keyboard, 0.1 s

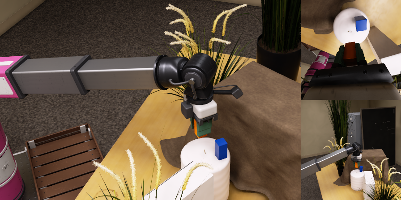R 67 852 935, 1 100 0, 38 -1 -92, 26. Camera 1859, -5 62 78, 100 8 0

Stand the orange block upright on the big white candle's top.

> a6 f11 w2 x8
